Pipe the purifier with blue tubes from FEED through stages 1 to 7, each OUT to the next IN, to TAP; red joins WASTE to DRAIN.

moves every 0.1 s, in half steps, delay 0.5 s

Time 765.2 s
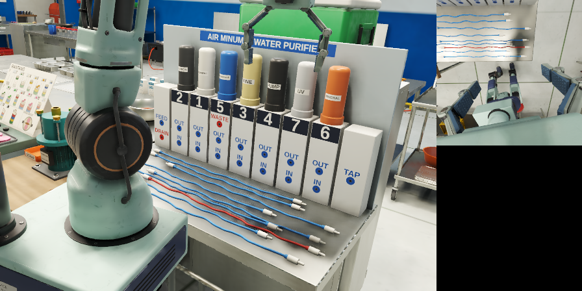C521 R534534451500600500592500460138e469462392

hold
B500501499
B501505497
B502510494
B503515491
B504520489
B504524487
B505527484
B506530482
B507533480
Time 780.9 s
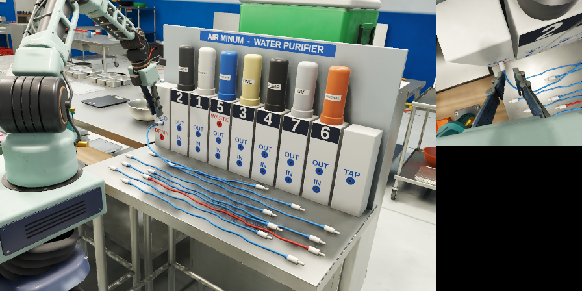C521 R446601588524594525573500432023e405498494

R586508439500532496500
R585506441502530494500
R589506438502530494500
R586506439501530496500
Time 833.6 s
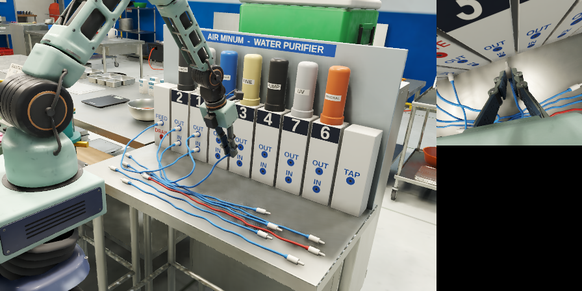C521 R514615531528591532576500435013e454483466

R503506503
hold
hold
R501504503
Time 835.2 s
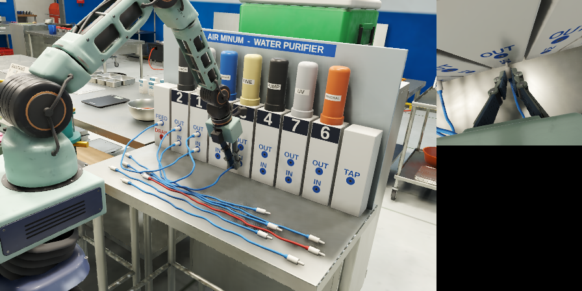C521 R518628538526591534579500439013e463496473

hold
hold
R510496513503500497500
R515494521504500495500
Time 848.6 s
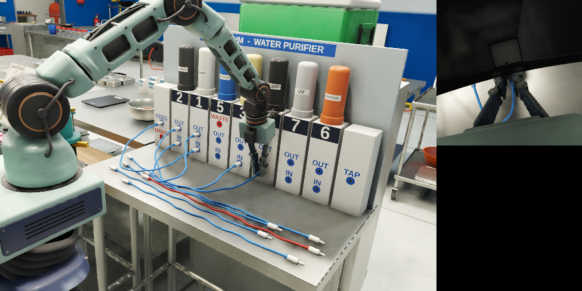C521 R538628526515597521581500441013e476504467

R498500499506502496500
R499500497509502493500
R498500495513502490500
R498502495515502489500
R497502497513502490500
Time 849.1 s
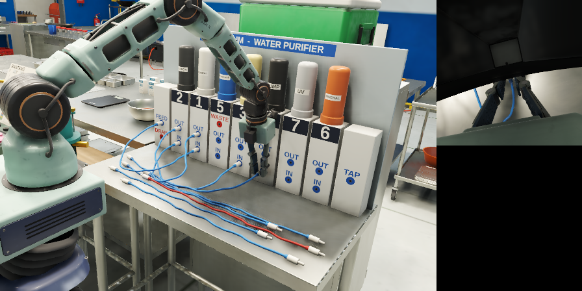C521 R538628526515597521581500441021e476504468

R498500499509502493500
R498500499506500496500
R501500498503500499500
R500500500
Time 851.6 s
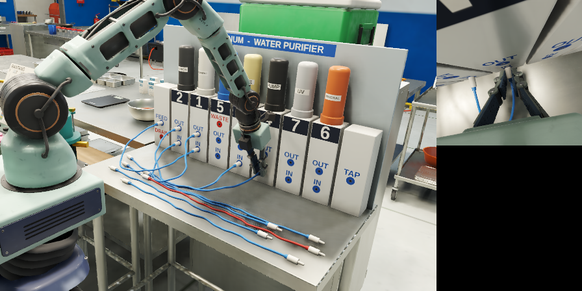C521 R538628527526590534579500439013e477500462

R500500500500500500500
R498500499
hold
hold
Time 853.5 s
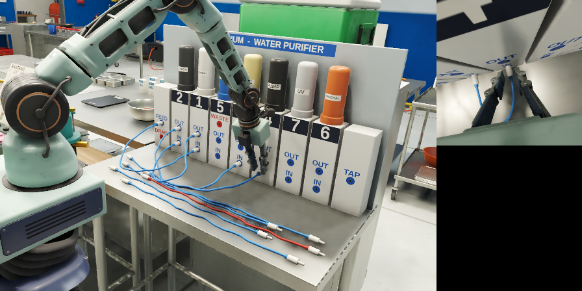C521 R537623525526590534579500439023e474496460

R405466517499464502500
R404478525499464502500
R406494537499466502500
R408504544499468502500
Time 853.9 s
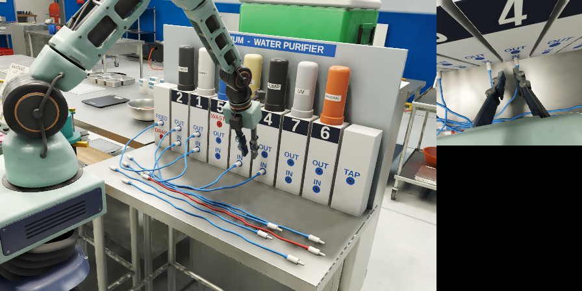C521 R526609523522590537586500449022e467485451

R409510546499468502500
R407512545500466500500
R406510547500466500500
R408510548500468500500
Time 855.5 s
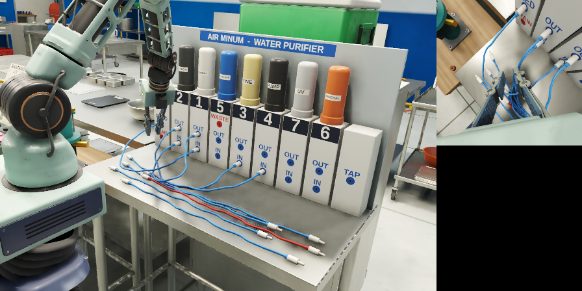C521 R446607555482591538590500544022e457484463

R503578499
R501556503
R495528509
R487508516
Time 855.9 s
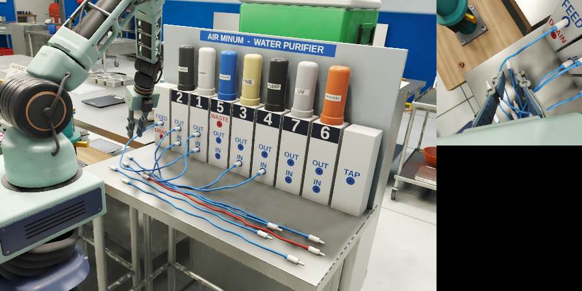C521 R430615562475591534581500559022e456491474

R483500521
R483500521
hold
R498498506
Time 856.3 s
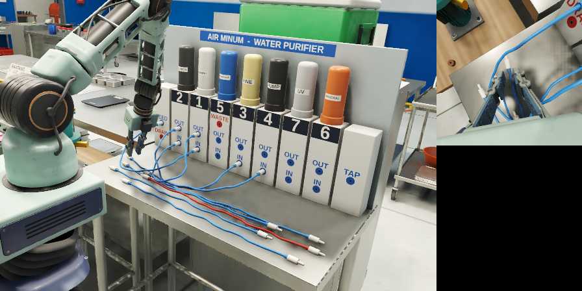C521 R429631562475591534580500560022e459501482

hold
R500500500
hold
hold
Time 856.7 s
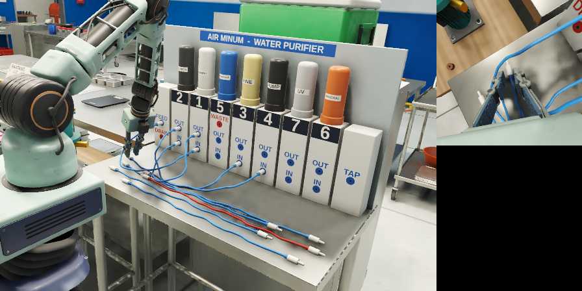C521 R426632566475591534580500560022e456503485

hold
R502500501
hold
R502500501
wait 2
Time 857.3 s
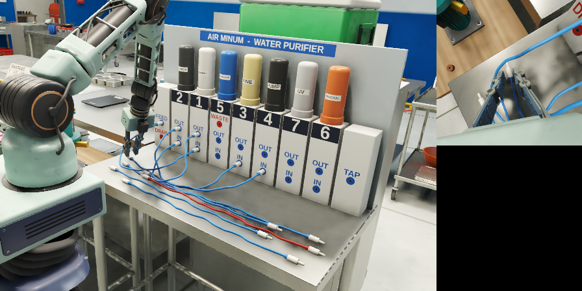C521 R426632567475591534580500560022e456503485

R498512499
R496522500502502501500
R495526502
R495522502
R497512501
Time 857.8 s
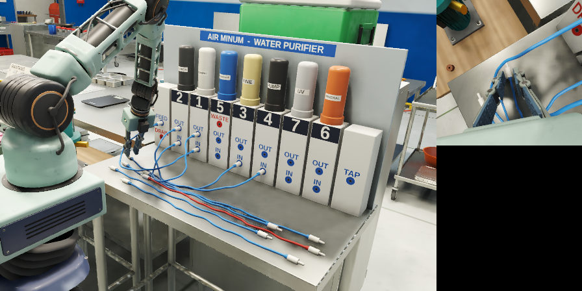C521 R426632567475591534580500560022e456503485

hold
R500504500500500500478
hold
hold
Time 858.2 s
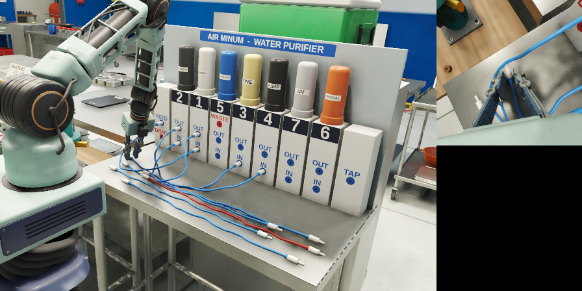C521 R426637567475590535581500559022e456506487

hold
hold
hold
hold
hold
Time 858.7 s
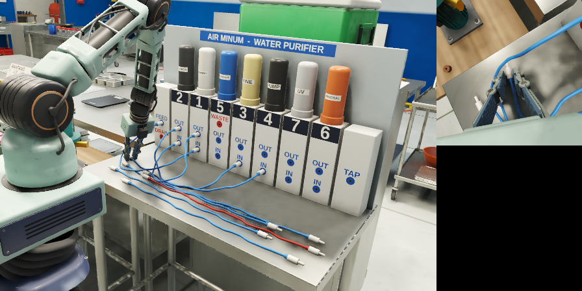C521 R425637567474590535581500559016e457507487

R503472499500508500500
R503442493500516500500
R505424472500524500500
R509424450500528500500
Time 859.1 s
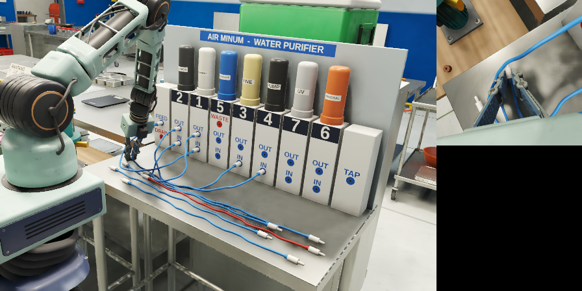C521 R425637567474590535581500559013e457507487

R516434427500528500500
R520442411498528499500
R525450407497528501500
R534454408497530501500
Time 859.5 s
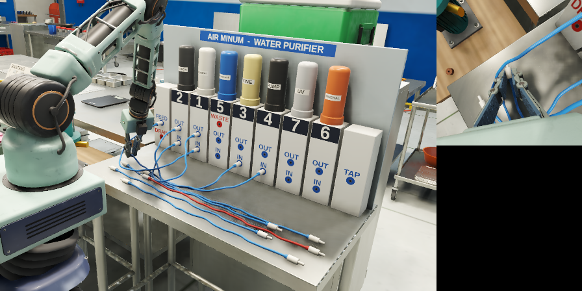C521 R426634567476590536583500556013e454501485

R546460415497530501500
R559464420497530501500
R574470430498530499500
R586478439498530499500
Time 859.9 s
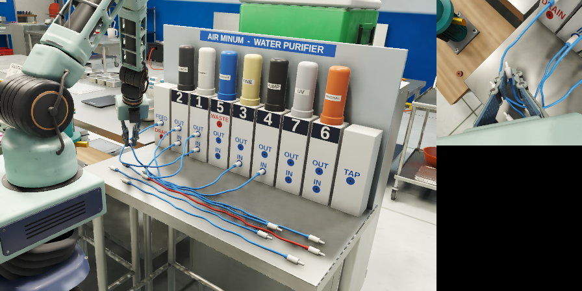C521 R428617552485590541594499535013e446483471

R591484449498530499500
R597488456498530499500
R600490459498530499500
R601490466498528499500
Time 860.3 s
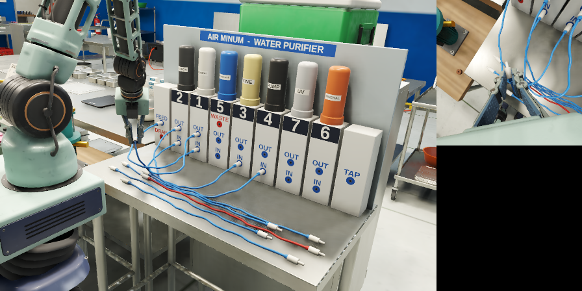C521 R438607534494590543599500513013e442472453

R605492479500530500500
R607494495498532499500
R606496513499530497500
R603496527499530497500
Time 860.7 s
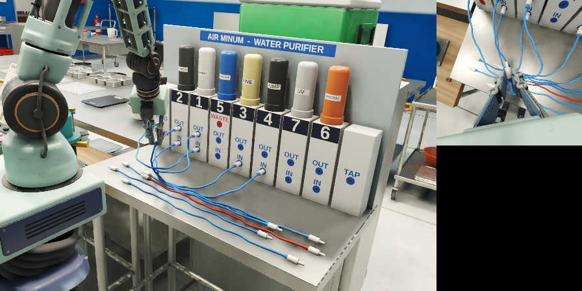C521 R458603522504590543600500490013e442468442

R600498535499530497500
R599500543499528497500
R586504549501526498500
R573508550501524498500
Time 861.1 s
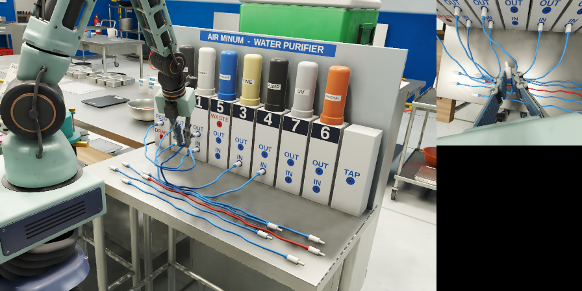C521 R480602517513590541595501468013e446469440

R552520542501516498500
R533534532
R521542523
R514538518
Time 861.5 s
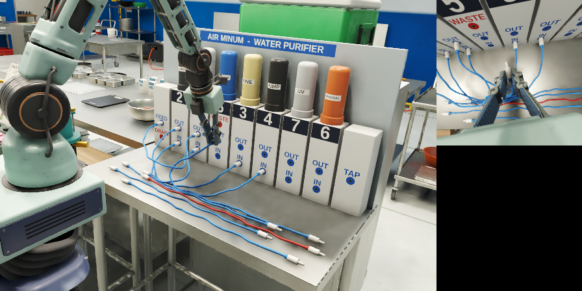C521 R499601523520591537587500451013e450474451

R506524511
hold
R498500499
hold
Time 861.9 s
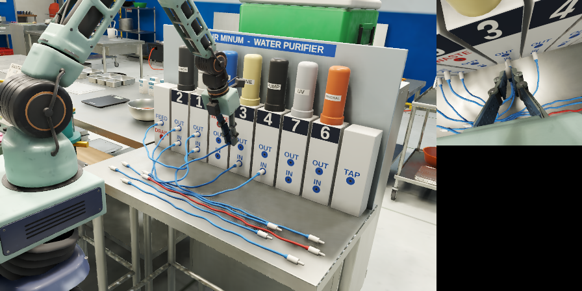C521 R514606534526591533579500439013e454481462

hold
hold
R503502503
R505506508
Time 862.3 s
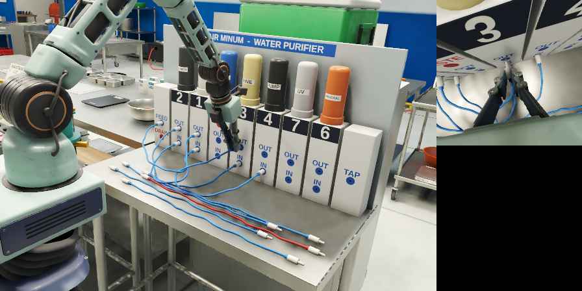C521 R516612536526591534579500439013e457485466

R505508508
R504506506
R505504504
R505502504
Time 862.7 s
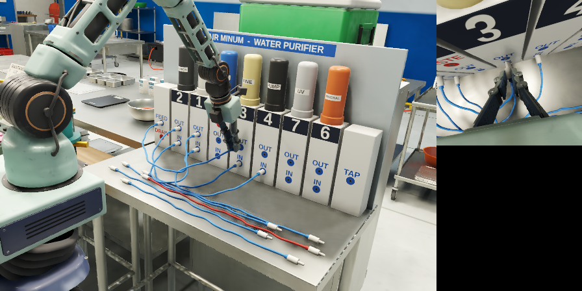C521 R516611536526591534579500439013e457485465

R504500506
R504498506
R506498507
R507498509503500499500
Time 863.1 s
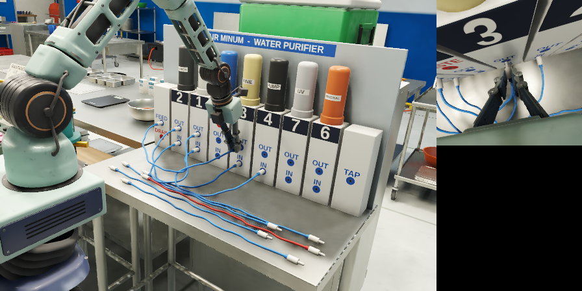C521 R517613538526591533579500439013e458487467

R508498512
R510498513
hold
hold
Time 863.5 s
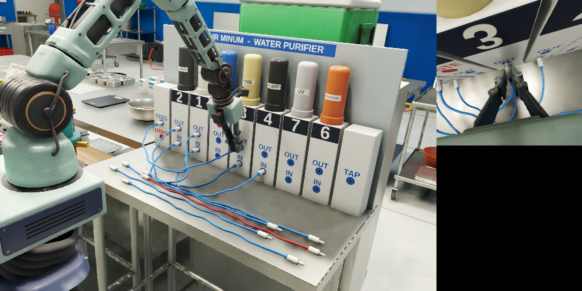C521 R518613539526591533579500439013e458488468

R508498512
hold
R508496512
R511496515504500495500
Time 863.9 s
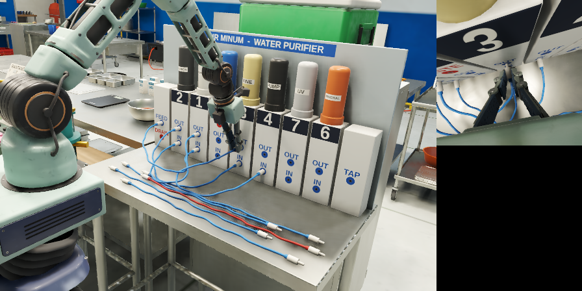C521 R518613539525591533579500439013e459488468

R515494521507500494500
R518492524507498494500
R524490531509498493500
R527488536510500491500
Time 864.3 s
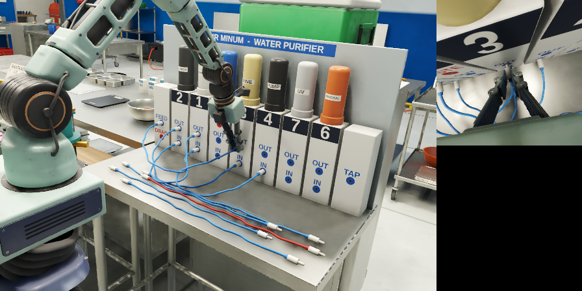C521 R518613539525591533579500439013e459488468

R531486542513500490500
hold
R529488537
R520492527507500494500
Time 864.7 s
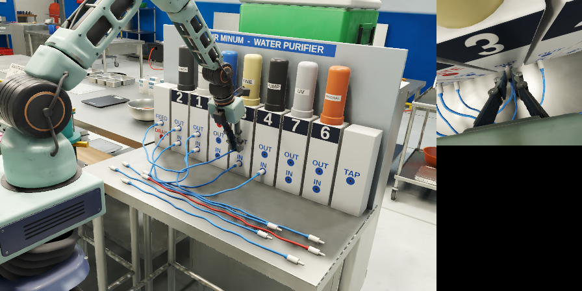C521 R519613540526591533579500439013e459489468

R513494516503500497500
R504498506500500500500
R497500497500500500500
R496500494500500500500
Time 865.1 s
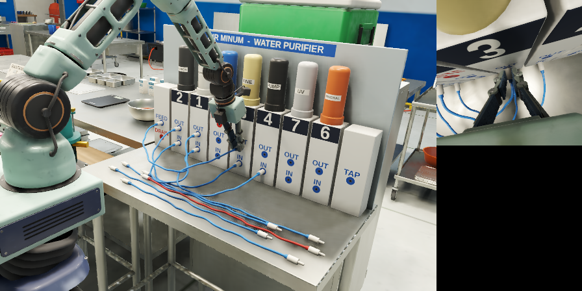C521 R520613541526590534579500439014e460490469

hold
hold
R499500497
R502500501499500502510
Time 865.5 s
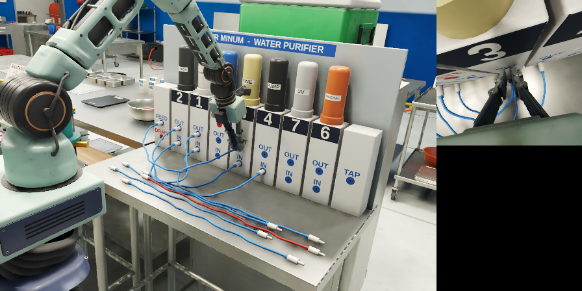C521 R520613541526590534579500439013e459489469

R502500501499500502508
hold
hold
hold
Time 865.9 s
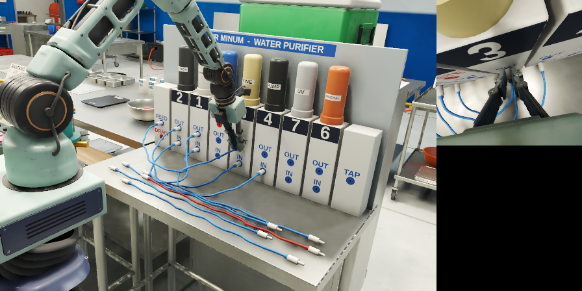C521 R520613541526590534579500439013e459489468

R496500499
R495502496
hold
hold
hold
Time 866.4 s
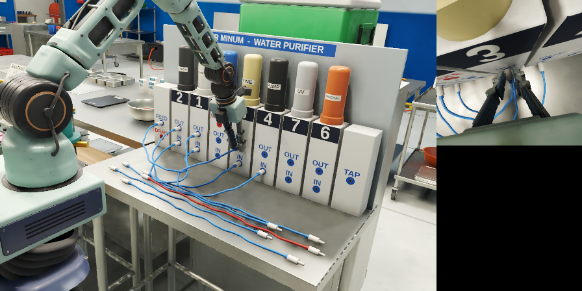C521 R520613541526591534579500439021e460489468

R500498500498500499478
hold
R500500500500500500500
hold
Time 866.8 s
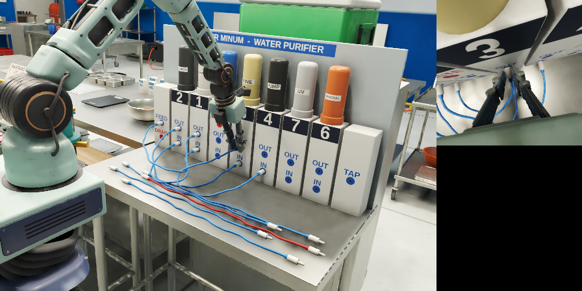C521 R519613541526590534579500439021e459489468

hold
hold
hold
hold
R503498503503500499500
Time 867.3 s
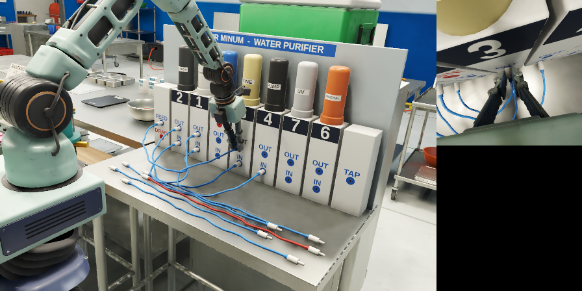C521 R519613541526591533579500439014e459489469

R506496507503500497500
R510494513504500495500
R513492516
R514490518506500496500
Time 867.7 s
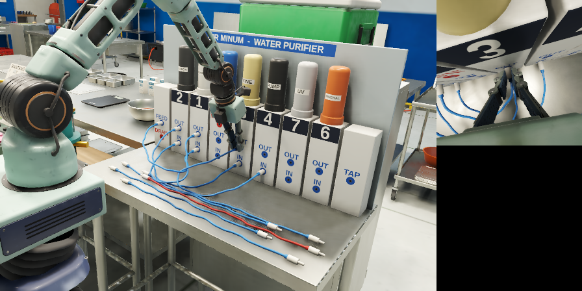C521 R519613541526591534579500439013e459489468

R515488521
R517488522507500494500
R517492522
R519494522
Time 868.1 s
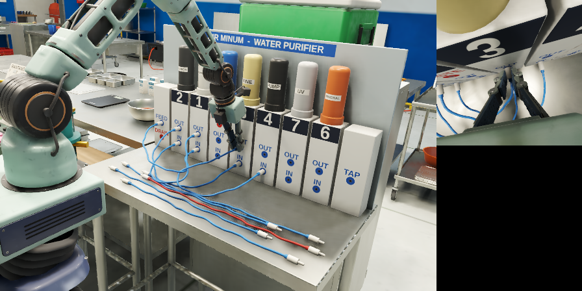C521 R519613541526590534579500439013e459489468

R518496524
R518494524
R520490525
R523488528509500493500
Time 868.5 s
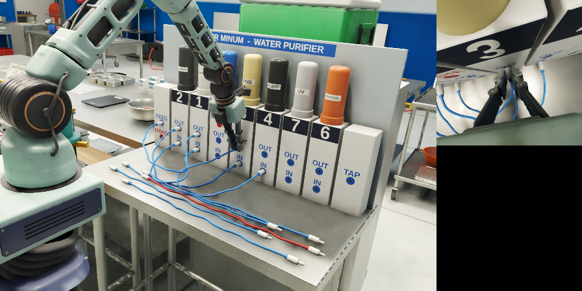C521 R519613541526591534579500439013e460489469

R524486531
R527486536510500491500
R530486539
hold
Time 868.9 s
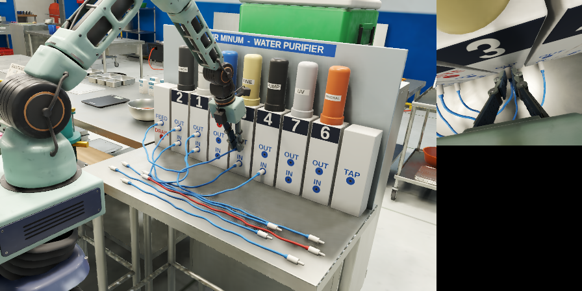C521 R519613541526590534579500439013e460489469

R527488536
R521490528509500493500
R514494518506500496500
R506498507503500499500
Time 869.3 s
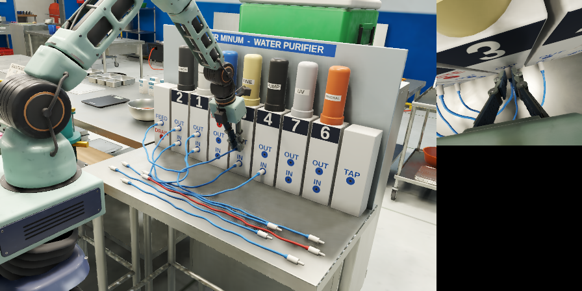C521 R520613541526591534579500439013e460490469

R500500500500500500500
R499500497
hold
R499500497
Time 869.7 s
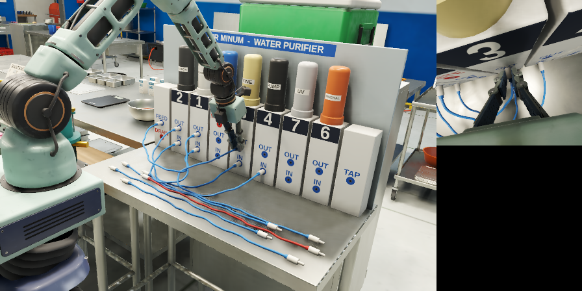C521 R520613541526590534579500439013e460490469

hold
R499500497498500499513
R500500500
R502496501
R498476495
R491454486500500500496
